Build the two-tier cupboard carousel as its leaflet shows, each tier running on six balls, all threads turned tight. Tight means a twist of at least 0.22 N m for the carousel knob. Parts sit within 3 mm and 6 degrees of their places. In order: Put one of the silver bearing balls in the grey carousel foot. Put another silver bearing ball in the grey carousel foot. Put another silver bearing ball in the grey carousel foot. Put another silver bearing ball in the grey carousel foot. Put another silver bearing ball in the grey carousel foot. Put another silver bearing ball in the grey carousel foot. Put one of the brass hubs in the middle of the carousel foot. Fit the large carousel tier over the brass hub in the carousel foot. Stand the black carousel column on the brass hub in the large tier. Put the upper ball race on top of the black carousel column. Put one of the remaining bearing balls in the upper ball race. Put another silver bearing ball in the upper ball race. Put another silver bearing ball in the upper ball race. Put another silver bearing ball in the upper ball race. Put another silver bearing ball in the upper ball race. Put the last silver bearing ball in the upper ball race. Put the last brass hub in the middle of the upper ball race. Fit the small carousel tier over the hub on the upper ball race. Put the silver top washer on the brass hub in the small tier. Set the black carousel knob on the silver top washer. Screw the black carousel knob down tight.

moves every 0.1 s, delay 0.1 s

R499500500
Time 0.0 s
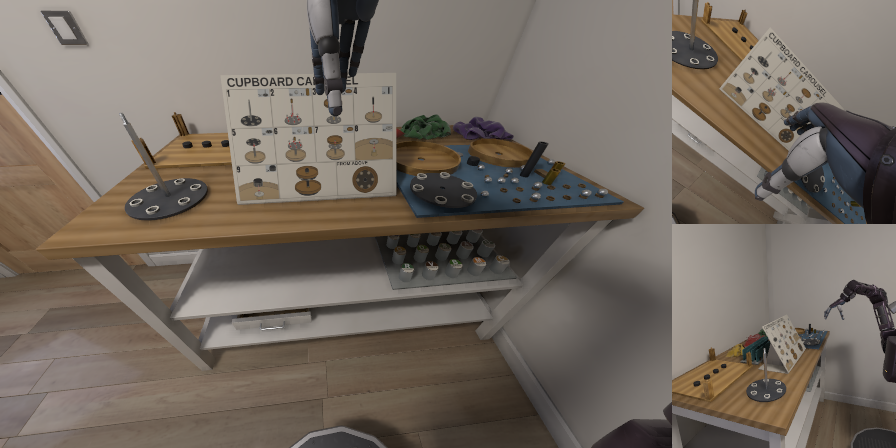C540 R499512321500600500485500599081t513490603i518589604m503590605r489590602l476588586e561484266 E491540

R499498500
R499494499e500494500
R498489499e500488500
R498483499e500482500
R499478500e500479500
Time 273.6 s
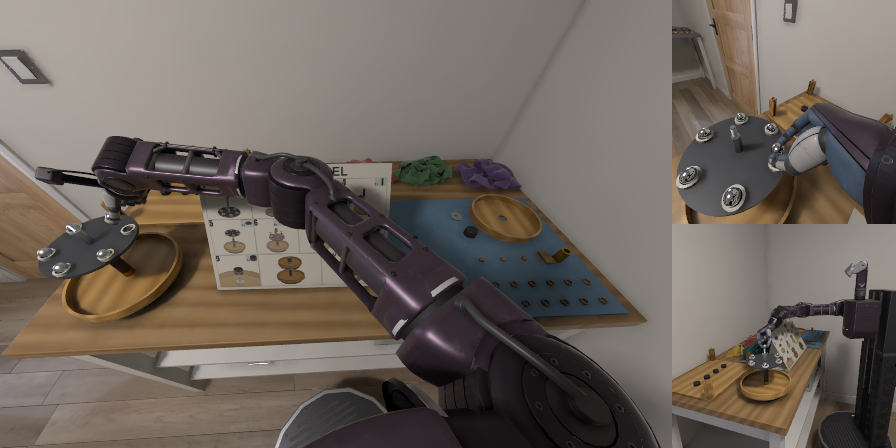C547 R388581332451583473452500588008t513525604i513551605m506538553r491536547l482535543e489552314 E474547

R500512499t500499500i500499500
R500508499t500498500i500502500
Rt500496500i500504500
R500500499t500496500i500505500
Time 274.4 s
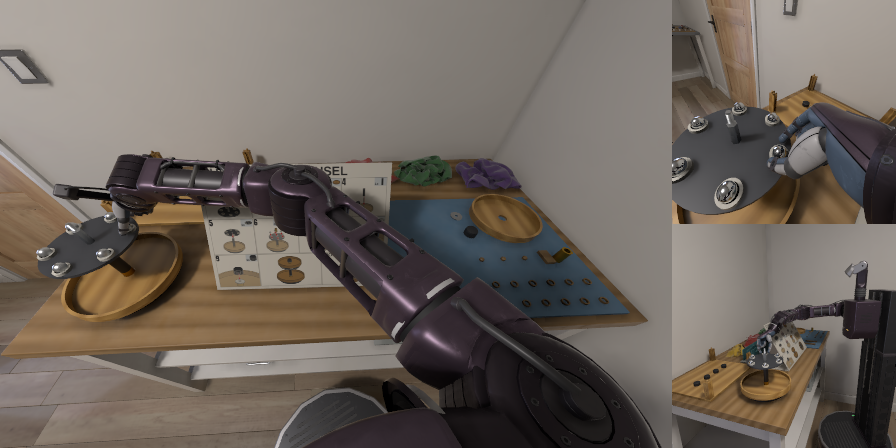C547 R388587332451583473452500588016t513520604i513558606m506538554r491535549l482534544e488554314 E474547

R501500499m500500505l501498503
R502500499r500499504
Rr500500502
Rm499500502l500500501
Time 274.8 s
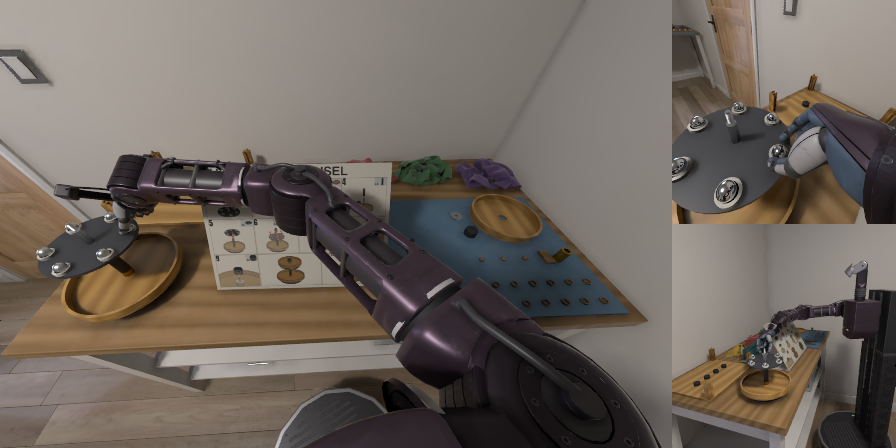C547 R388587332451583473452500588015t513520604i513559606m506536561r492534554l482532548e489555314 E474547

hold
hold
R501488498l500501501
R503474499
R511461499499497500500e510474507
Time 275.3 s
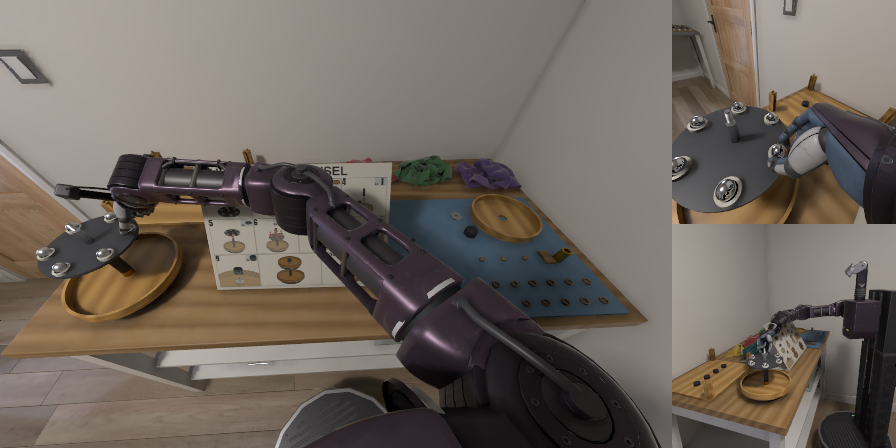C547 R388586332451583473452500588015t513520604i513559606m505536563r492534555l482532549e489554315 E474547

R520454500498495499500t500497500i500503500
R532453501497492499500
R541457501497490499500
R548465501497489500500
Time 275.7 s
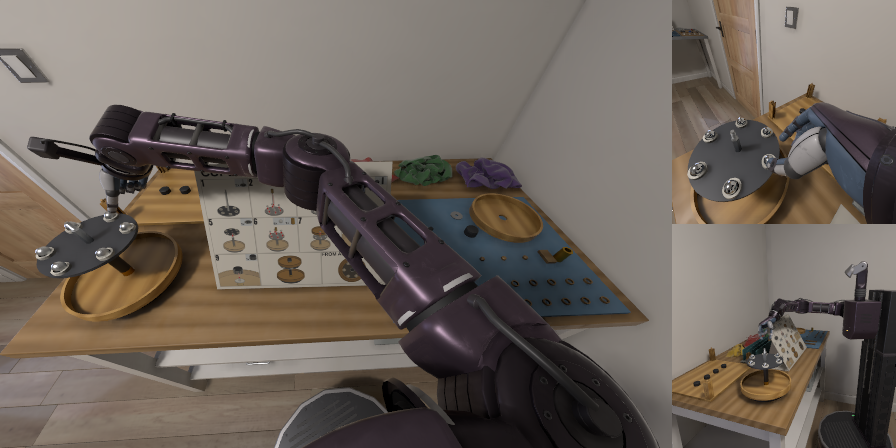C547 R396568332453583469447502585018t513518604i513561606m505536563r492534555l482533550e496544319 E474547

R553470500497489500500
R556476500496490500500e551496517
R557481499496491500500e551499514
R558486499496492501500e553503511
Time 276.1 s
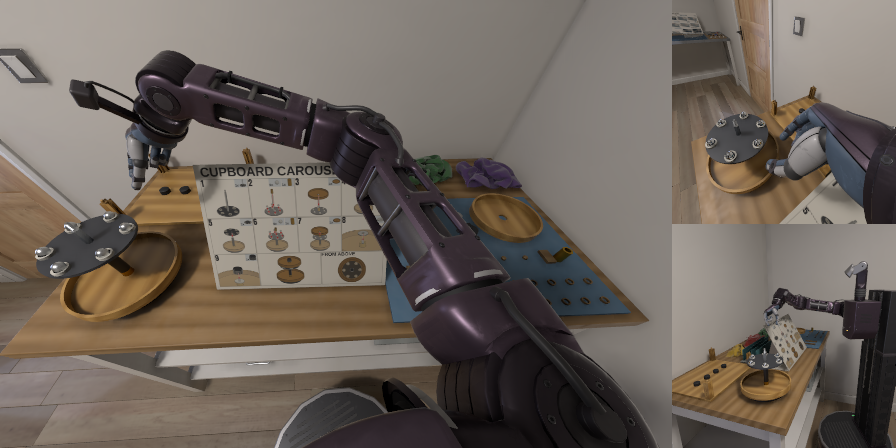C547 R416556332458581459436505577020t513517604i513562606m505536563r492534555l482533550e514541326 E474547

R560489499497494502500e557506507
R561493498497496502500
R561495497497498503500
R561498496497501503500
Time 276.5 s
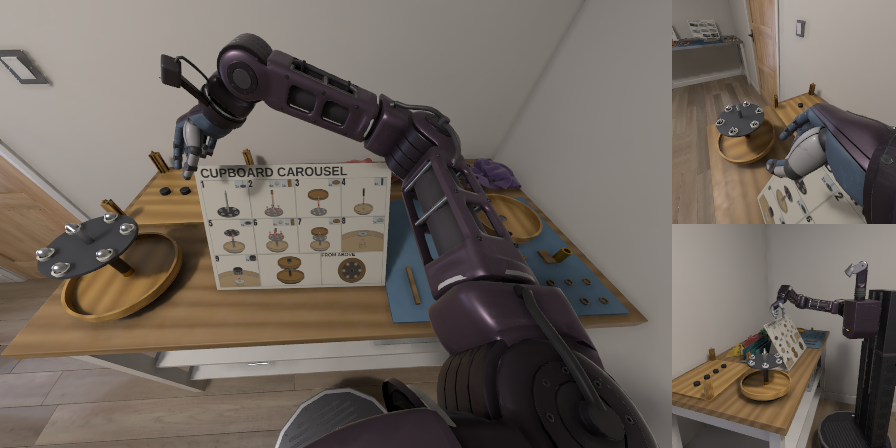C547 R439552332459578453430506571020t513517604i513562606m505536563r492534555l482533550e536543329 E474547

R560501496498503503500
R561504496498505503500
R561506496498507503500e564508476
R561508496497509502500
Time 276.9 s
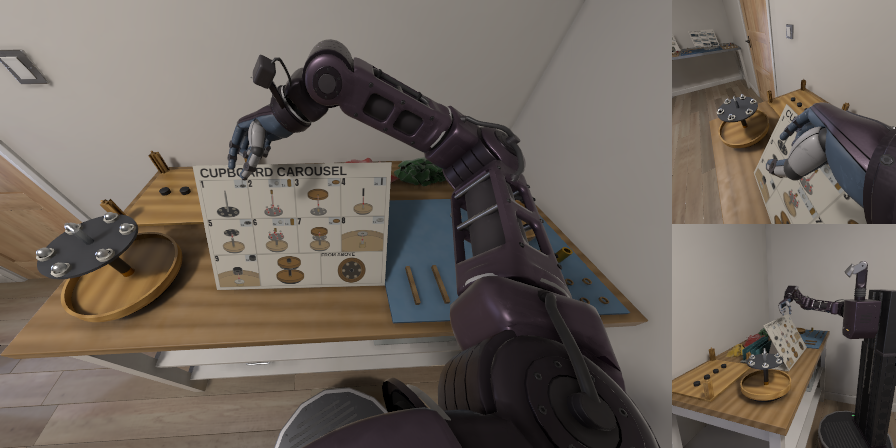C547 R463552331453575453433505574020t513517604i513562606m505536563r492534555l482533550e560547326 E474547

R560509495497510502500
R560511495497511502500
R560512496497512501500
R560513497497514500500
